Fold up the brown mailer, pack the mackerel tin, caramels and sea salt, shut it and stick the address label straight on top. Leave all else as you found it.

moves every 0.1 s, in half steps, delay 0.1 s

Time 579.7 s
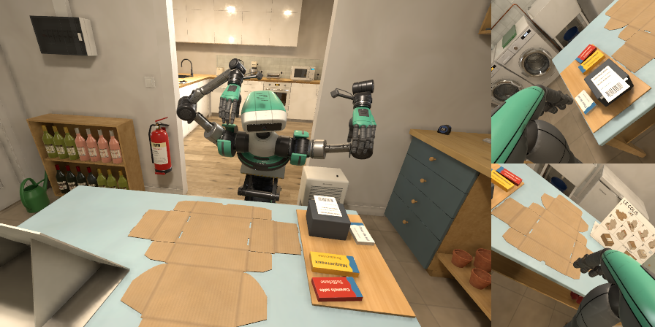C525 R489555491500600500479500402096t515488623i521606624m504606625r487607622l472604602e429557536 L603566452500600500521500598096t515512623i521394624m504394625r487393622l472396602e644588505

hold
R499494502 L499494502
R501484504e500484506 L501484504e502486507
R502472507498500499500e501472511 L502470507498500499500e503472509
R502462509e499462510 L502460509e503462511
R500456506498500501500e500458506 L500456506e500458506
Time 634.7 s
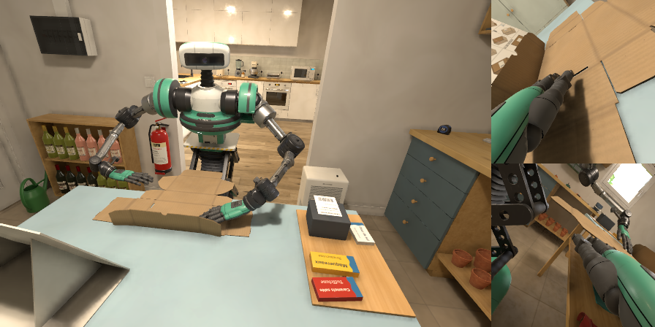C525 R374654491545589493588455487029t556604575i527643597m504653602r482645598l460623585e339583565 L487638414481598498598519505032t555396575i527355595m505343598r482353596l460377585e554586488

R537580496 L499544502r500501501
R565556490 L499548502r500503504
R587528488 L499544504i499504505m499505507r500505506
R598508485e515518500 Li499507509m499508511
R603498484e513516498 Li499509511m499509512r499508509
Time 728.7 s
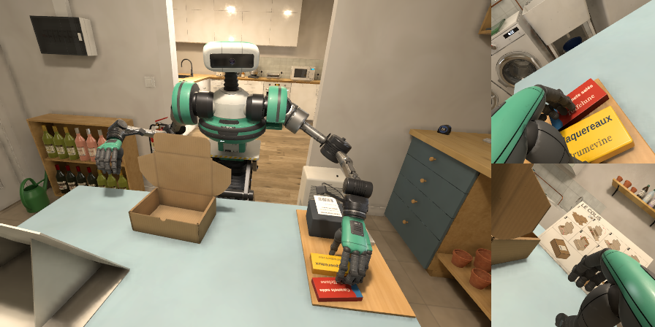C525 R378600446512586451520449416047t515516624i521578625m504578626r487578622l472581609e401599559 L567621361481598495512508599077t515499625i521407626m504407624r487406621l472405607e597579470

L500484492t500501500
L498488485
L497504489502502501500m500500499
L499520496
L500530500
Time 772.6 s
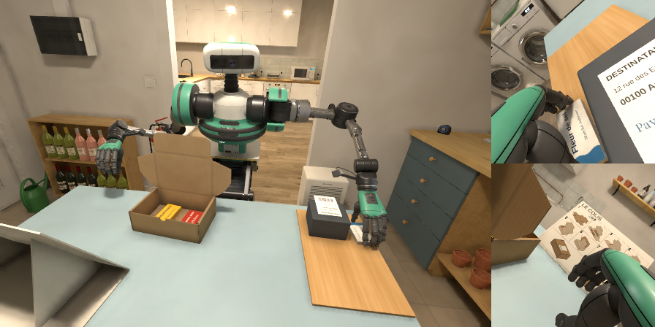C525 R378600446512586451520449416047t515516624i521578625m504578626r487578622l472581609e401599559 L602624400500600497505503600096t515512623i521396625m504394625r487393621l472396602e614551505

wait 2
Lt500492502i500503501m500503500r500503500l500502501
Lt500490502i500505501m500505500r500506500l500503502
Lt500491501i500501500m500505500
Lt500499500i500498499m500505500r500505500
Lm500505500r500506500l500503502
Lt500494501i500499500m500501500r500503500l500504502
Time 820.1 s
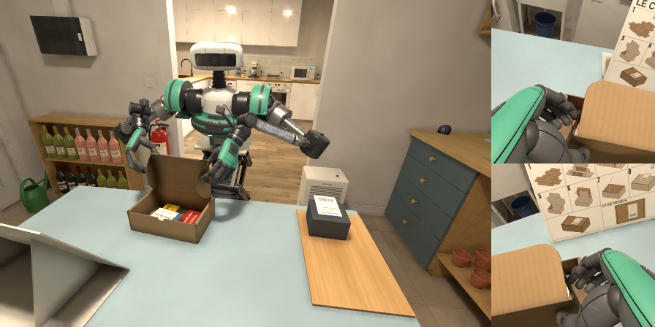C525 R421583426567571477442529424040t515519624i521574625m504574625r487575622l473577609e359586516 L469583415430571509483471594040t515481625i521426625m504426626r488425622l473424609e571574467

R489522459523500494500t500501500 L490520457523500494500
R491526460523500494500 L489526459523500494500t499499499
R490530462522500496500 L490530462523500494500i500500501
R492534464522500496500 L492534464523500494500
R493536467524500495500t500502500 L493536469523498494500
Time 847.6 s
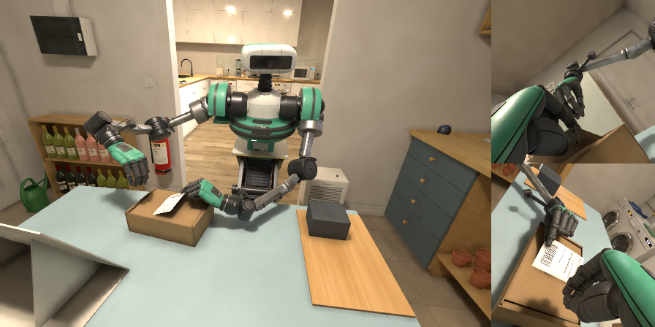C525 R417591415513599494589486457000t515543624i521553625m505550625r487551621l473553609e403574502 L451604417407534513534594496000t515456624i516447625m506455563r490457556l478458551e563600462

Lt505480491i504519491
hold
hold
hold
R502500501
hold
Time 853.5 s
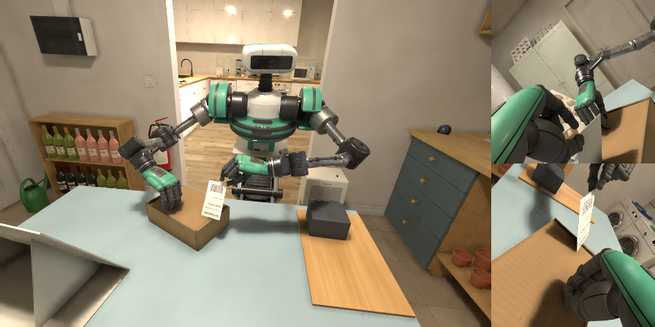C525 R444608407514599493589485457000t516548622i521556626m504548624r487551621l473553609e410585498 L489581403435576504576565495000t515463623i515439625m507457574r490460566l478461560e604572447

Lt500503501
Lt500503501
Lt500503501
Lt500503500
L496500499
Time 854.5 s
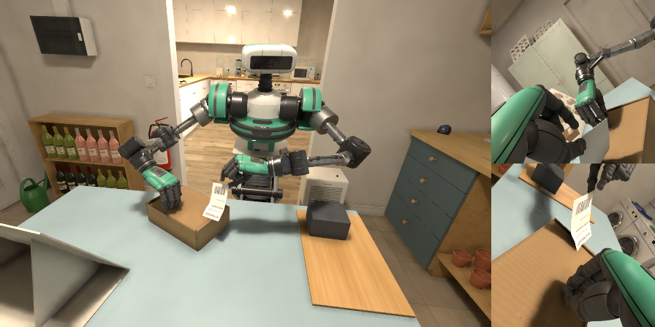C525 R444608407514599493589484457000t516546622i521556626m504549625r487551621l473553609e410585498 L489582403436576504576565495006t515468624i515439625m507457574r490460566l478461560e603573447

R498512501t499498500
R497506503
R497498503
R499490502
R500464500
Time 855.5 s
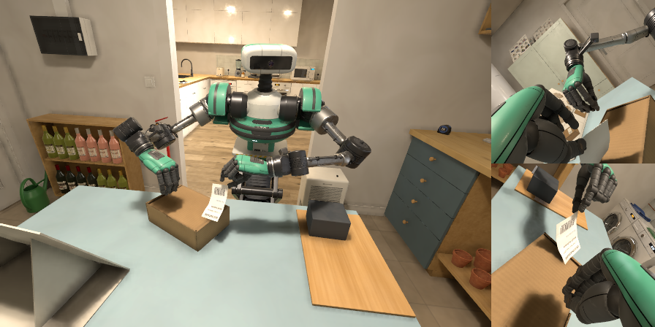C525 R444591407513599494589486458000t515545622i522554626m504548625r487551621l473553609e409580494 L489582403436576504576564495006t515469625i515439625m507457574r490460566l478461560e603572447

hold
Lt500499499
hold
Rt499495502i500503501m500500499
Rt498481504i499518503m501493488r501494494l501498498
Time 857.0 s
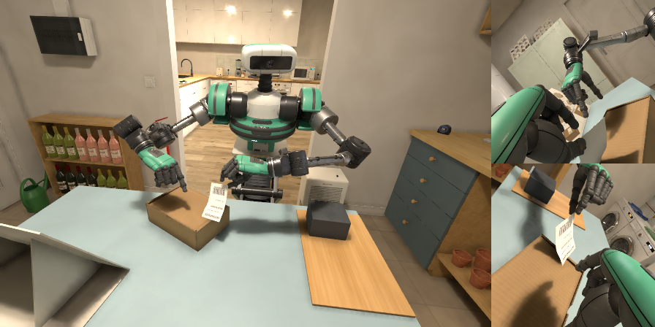C525 R444591407513599492587484452057t515497625i515596626m506543574r491540566l479539560e408580496 L489582403436576504576564495006t515468624i515439625m507457574r490460566l478461560e603572447

R506496502492532491500t500510500i500491500
R504496499492534491500t500509500i500489500
R504496499492534491500t500512500i500490500
R504496499492534491500t500511500i500490500
R506496500490532491500t500509500i500489500
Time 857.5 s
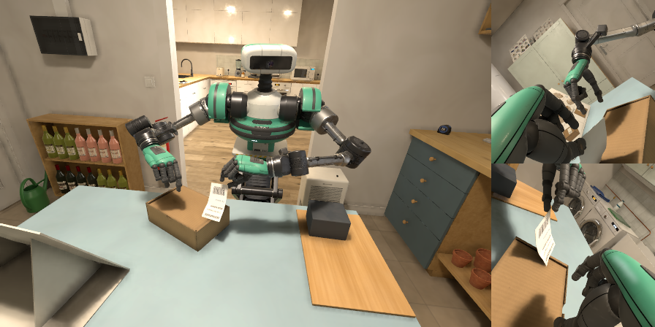C525 R445590407517596480566474430032t515515625i515581626m506543574r491540566l479539560e404581508 L489582403436576504576565495006t515468624i515439625m507457574r490460566l478461560e603573447

R506496500490532491500t500509500i500489500
R504496499492534491500t500502499i500496499 Lt499499500
R507496498492534491500i500498500
R507496498492532491500t500502500i500498500
R506496500492532491500t500507499i500492499m500501499r499500499l500500499
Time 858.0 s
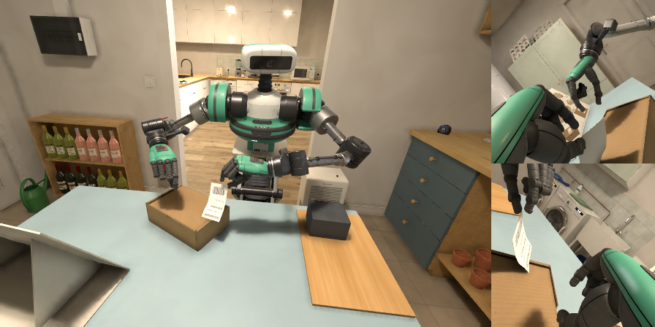C525 R447589406517593467539463416022t515520624i515572626m506543574r491540566l479539560e404582516 L489582403436576504576565495005t514467624i515439625m507457574r490460566l478461560e603573447

R508498500492532491500t500500501i500498500m500501500r499500500l500499500 Lt500500501
R508498500492534491500t500501500l500500501
R508496500492534491500m500500501r500500501 Lt501501500
R508498500492532491500t500501500
R510498501492532491500
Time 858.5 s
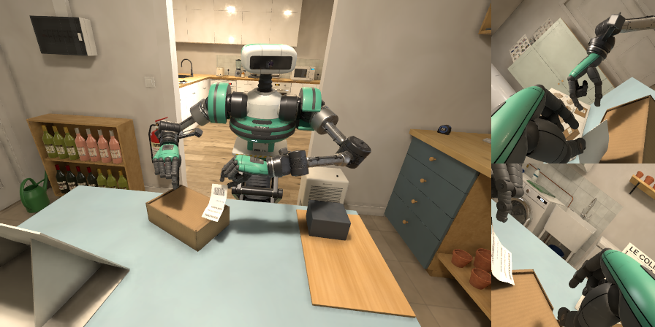C525 R449588405513589456509454411018t515524624i515570626m506544574r490540566l479539560e408590520 L489582403436576504576564495005t515468625i515439625m507457574r490460566l478461560e603572447

R512498501492534491500l500500499
R512498501492534491500
R512498501492534491500
R515500505492534493500
R519502508492534493500
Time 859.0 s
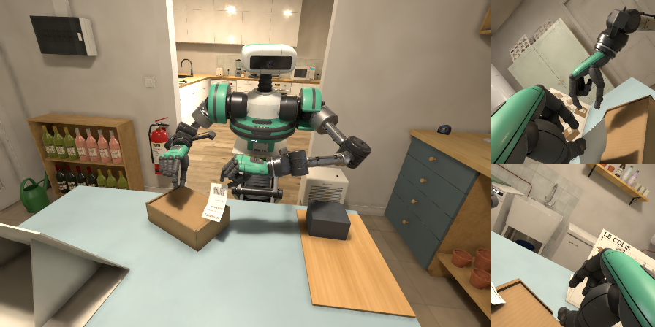C525 R452587406506584446478449417018t515524624i515570626m506544574r490540566l478539559e420602518 L489582403436576504576564495006t515468624i515439625m507457574r490460566l478461560e603572447

R522502509492534491500
R530504513492532491500
R542510521492532493500
R550516529492534493500 Lt500499500
R555518533492534491500
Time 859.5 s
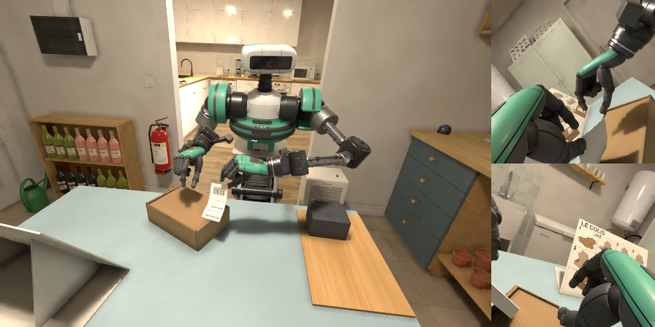C525 R461589410495579440450446433018t515524624i515570626m506544574r490540566l478539559e436613516 L489582403436576504576564495006t515468624i515439625m507457574r490460566l478461560e603572447

R557518532494532492500
R557518532494532492500
R548516527493528494500
R527510514
hold
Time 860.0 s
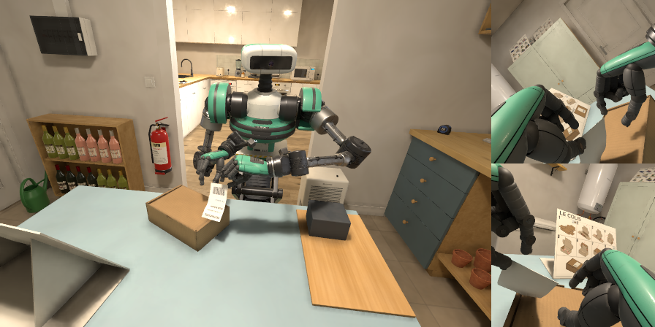C525 R473593417485576437431446451018t515524624i515570626m506544574r490540566l478539559e452618515 L489582403436576504576565495005t515467624i515439625m507457574r490460566l478461560e603572447

R498502499502500499500 Lt500501500
hold
hold
R501498498499498502500
R500496492499492504500
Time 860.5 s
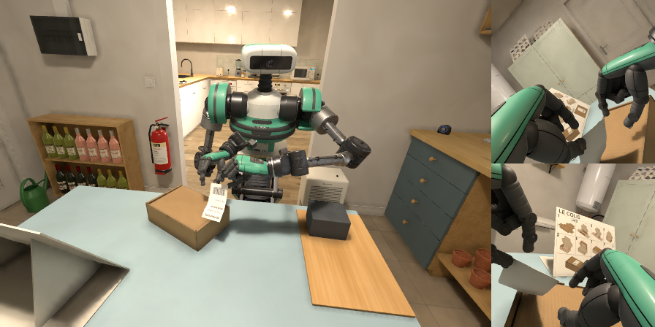C525 R473593417485577438432446450018t515524624i515570626m506544574r490540566l478539559e452618515 L489582403436576504576565495006t515468624i515439625m507457574r490460566l478461560e603572447

R500496485500486506500
R506494481500486506500
R513492479499490504500 Lt499500500
R518490480
R523492484500498500500
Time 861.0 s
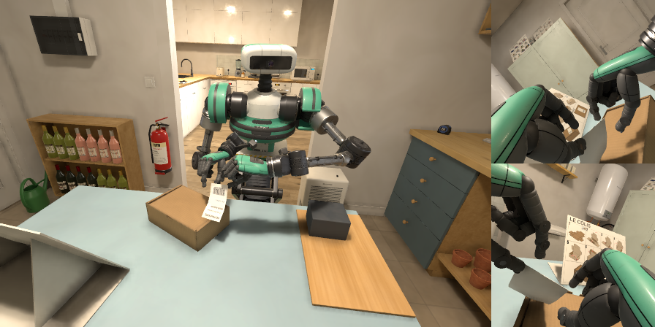C525 R475591412488576436439444445018t515524624i515570626m506544574r490540566l478539559e451618512 L489582403436576504576564495006t515468624i515439625m507457574r490460566l478461560e603572447

R523492484e514496475
R521492485e511496476 Lt500499500
R513494491
Lt501499500
hold
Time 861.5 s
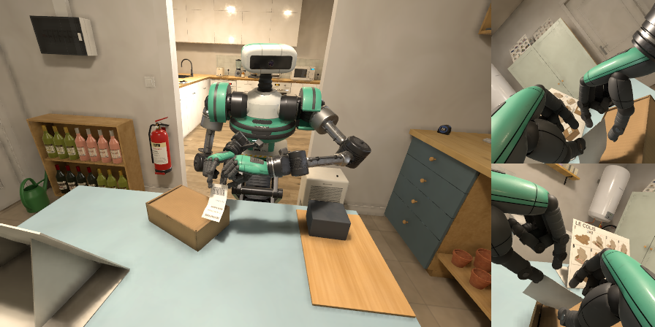C525 R480590409488576436439444444018t515524624i515570626m506544574r490540566l478539559e454617507 L489582403436576504576564495005t515468624i515439625m507457574r490460566l478461560e603572447

R500500500
hold
Rt500504500i500496500
Rt500505500i500494500 Lt500501500
Rt500505500i500494500
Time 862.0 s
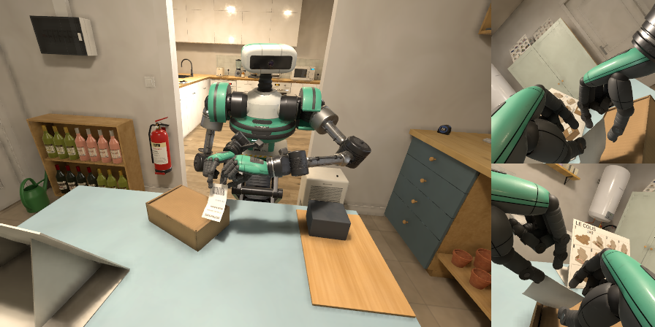C525 R480590409488576436439444444013t515527625i515567626m506544574r490540566l478539559e454617507 L489582403436576504576564495005t515468624i515439625m507457574r490460566l478461560e603572447

Rt500505500i500494500
Rt500504500i500494500
Rt500504500i501494500
Rt500505500i501494500
Rt500505500i501494500
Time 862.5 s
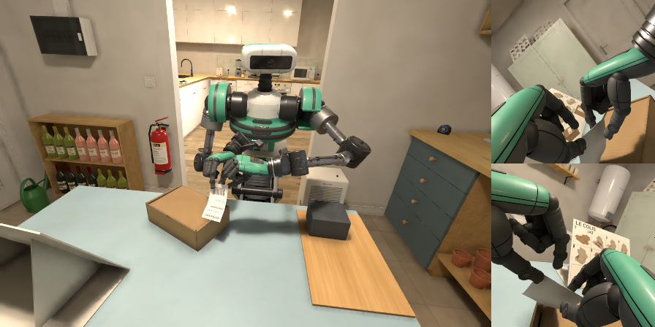C525 R480590409488576436439444444002t515533625i516557626m506544574r490540566l478539559e454617507 L489582403436576504576564495006t515468624i515439625m507457574r490460566l478461560e603572447

Rt499505500i500494500
Rt499505500i500495499
Rt500505500
Rt500505500
Rt501504498i501495498m500500499r500500499 Lt500499499
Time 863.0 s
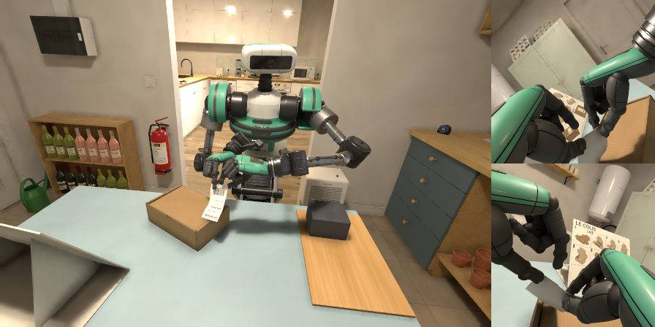C525 R480590409488576436439444444000t515539625i516553626m506544574r490540566l478539559e454617507 L489582403436576504576564495006t515468624i515439625m507457574r490460566l478461560e603572447

Rt501508496i502490496m500500497r500500497l501500498
Rt502512495i503485495
Rt501513495i502487495m500500497r500500497l501501497
Ri501488495m500500497r500500497 Lt500500501
Rm500500497r500500497l501500498
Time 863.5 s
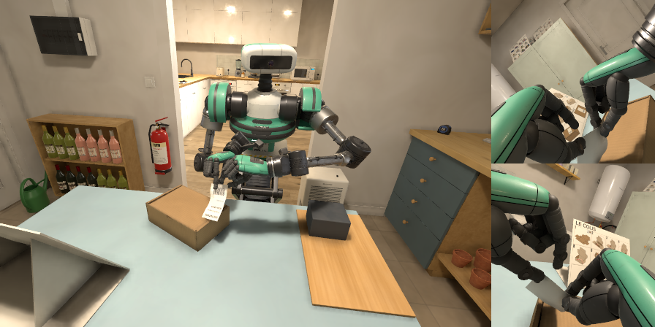C525 R480590409488576436439444444000t515539624i517549625m506544570r490540562l479540556e454617507 L489582403436576504576564495005t515468624i515439625m507457574r490460566l478461560e603572447

Rt502514495i502491496m500500497r500500497l500500498 Lt500501501
Ri502490496m500500497l500500498
Rt502512496i502489496m500500497r500501497l500500498
hold
Rm500500497r500501498l500501498
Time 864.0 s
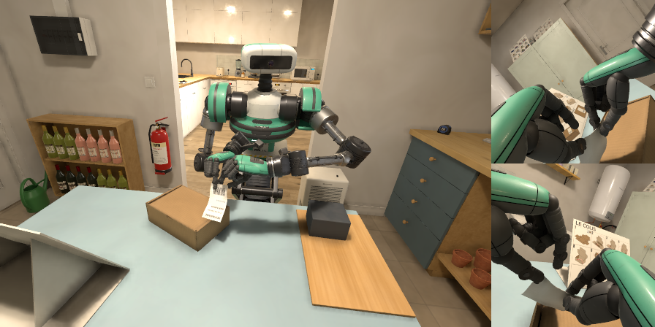C525 R480590409488576436439444444000t515540624i517550625m506544566r490541558l479540553e454617507 L489582403436576504576564495006t515468625i515439625m507457574r490460566l478461560e603572447

hold
Lt500500499
Rm500501499r500501499l500501499 L502498501
L509496498
L516492496t499500500
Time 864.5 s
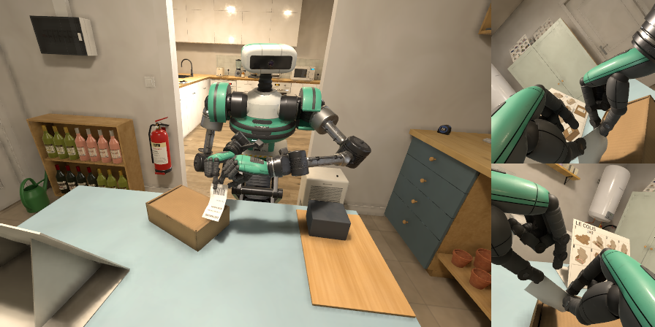C525 R480590409488576436439444444000t515540624i517550625m506545563r490542557l478542551e454617507 L489582403436576504576564495005t516468624i515439625m507457574r490460566l478461560e604572448

Rt502512496r499501499 L520490495
L523488494
L523488494t496500500
L523488494
L520490497t500501500
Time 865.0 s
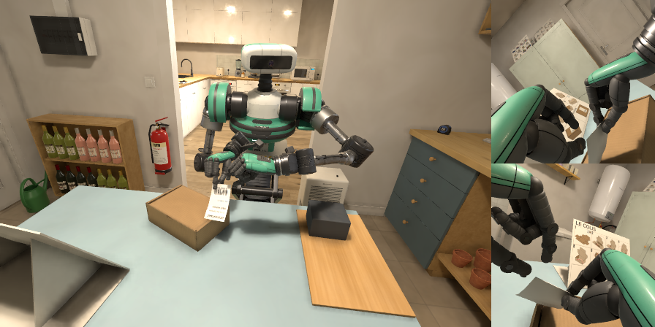C525 R480590409488576436439444444000t517540624i517551625m506545563r490543556l478542551e454617507 L495579402436576504576565495005t514468624i515439625m507457574r490460566l478461560e607572449

Rt499511496i502488495 L515492498t501500500
L508496500
hold
L500500500
hold
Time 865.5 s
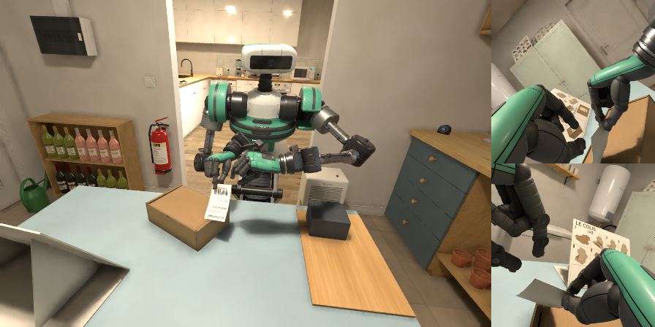C525 R480590409488576436439444444000t517540624i517551625m506545563r490543556l478542551e454617507 L497578402436576504576565495005t515468624i515439625m507457574r490460566l478461560e608571449

hold
hold
L502498501
hold
hold
R498488499495500509500 L495498474501496484500t500502500i499498500
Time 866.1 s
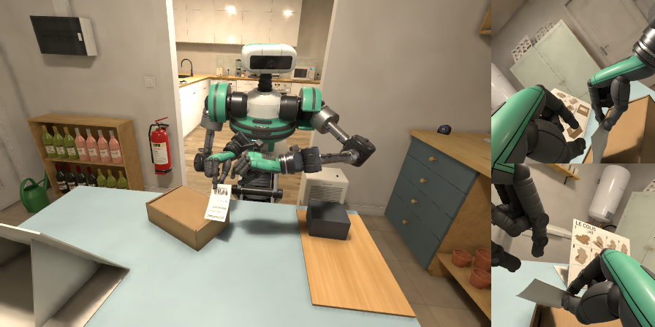C525 R480590409488576436439444444000t517540624i517551625m506545563r490543556l478542551e454617507 L497578402436576504576564495005t515468624i515439625m507457574r490460566l478461560e608571449

R494480500489500517500t498511496i502487495 L486498448501492469500t500507500i499493500
R484486506487502521500 L474500448501490463500
R477498514488502519500 L463510464501490461500e445434467
R473506521486502519500 L454514480501490463500e440436472
R470508523486502521500 L446518492501490463500
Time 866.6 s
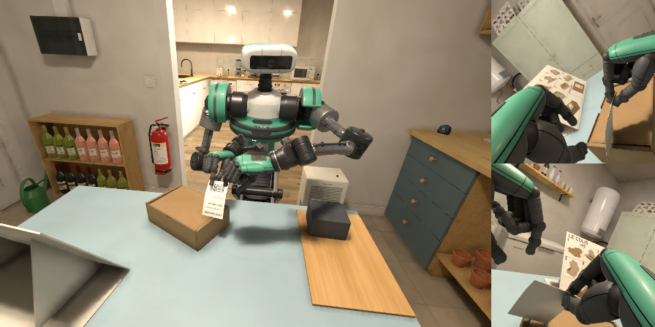C525 R475587410476567429448430451000t516540624i517551625m506545563r490543556l478542551e446616511 L492580391460592501592540502015t515474624i515432625m507457574r490460566l478461560e594556440

R470508523487500521500 L442520500501490463500
R470510523487500521500 L439522501499488462500
R468510522487502521500 L439524501499488462500
R468508524487502521500 L444524500500490465500
R470508524488502519500 L464514502500494479500
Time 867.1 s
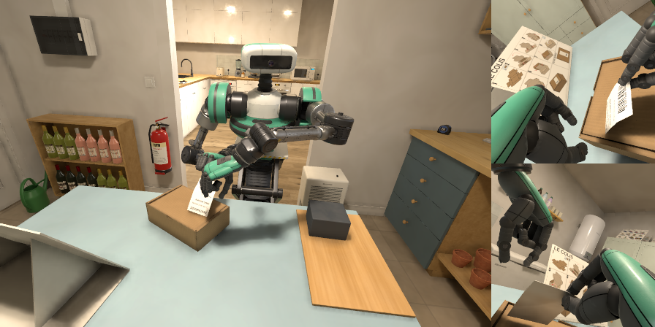C525 R467589416463552423463416461000t516540624i517551625m506545563r490543556l478542551e433611522 L477587390494600501599506512015t515475624i515432625m507457574r490460566l478461560e570545438

R470508523486502519500
R473508521487502521500 L500498500498500499500
R475508520488502519500e459472519
R481506513492500512500 L500500500
Rt497510496
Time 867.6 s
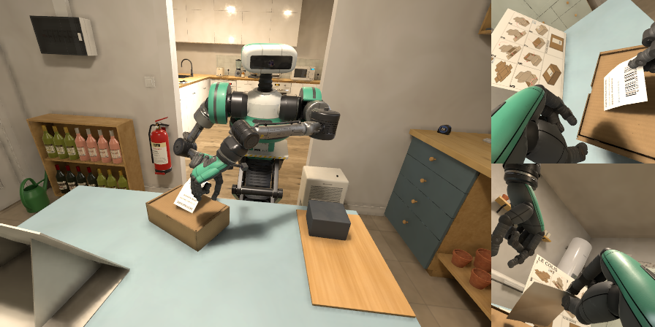C525 R459591422455535418478407472000t516540624i517551625m506545563r490543556l478542551e423604528 L475588390500600500599500514015t515475624i515432625m507457574r490460566l478461560e567544439

hold
R502500499500502500500
hold
hold
R497494497495504494500
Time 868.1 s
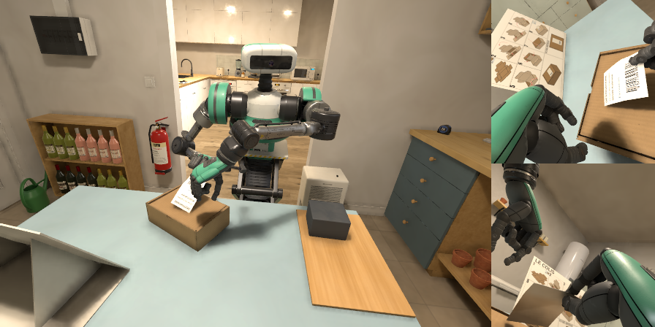C525 R459592422454534418479406472000t516540624i517550625m506545563r490543556l478542551e423605528 L475588390500600500599500513015t515475624i515432625m507457574r490460566l478461560e567544439

R494490492491508489500
R493492489489510488500
R493496488489510488500
R493502488489508486500
R491508487491508487500
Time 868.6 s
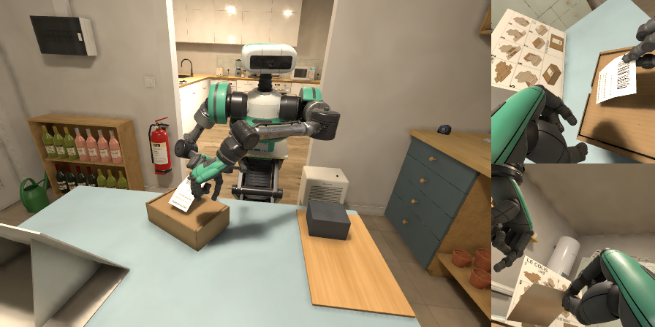C525 R457590419451532419468407482000t516540624i517550625m506545563r490543556l478542551e429609524 L475588390500600500599500513015t515475624i515432625m507457574r490460566l478461560e567544439

R494516492494506492500
R497520497
R501522502501500498500
R506520508502500499500
R507518511504500501500
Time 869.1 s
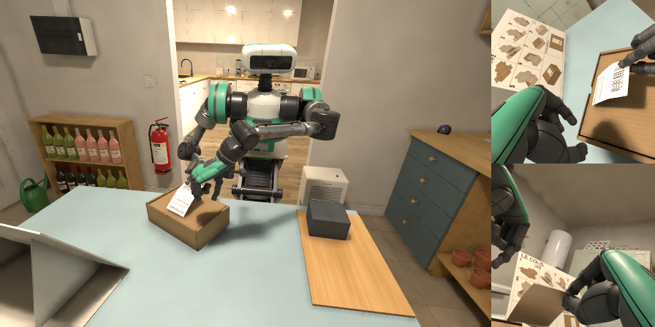C525 R456595418451532419463408486000t516540624i517550625m506545563r490543556l478542551e431610524 L475588390500600500599500513015t515475624i515432625m507457574r490460566l478461560e567544439

R506518508504498501500
R506518508
R506518508501498502500i502486494
R505518510
R507520511
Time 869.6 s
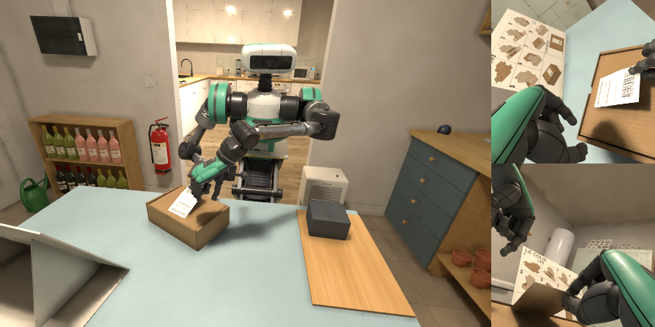C525 R457600421451533419464408484000t516540624i517550625m506545563r490543556l478542551e431610527 L475588390500600500599500513015t515475624i515432625m507457574r490460566l478461560e567544439

R507518511501498502500
R506516508
R503510505
hold
hold
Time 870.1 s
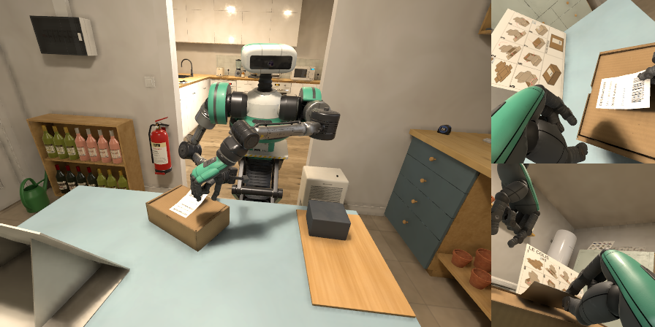C525 R459604423452533419466408483000t515539624i517550625m506545563r490543556l478542551e431610528 L475588390500600500599500513015t515475624i515432625m507457574r490460566l478461560e567544439

hold
R500500500500502500500 L473508515
R498500499 L446516528
R496500499500504500500 L432520532e449500512
R494498498 L433520530
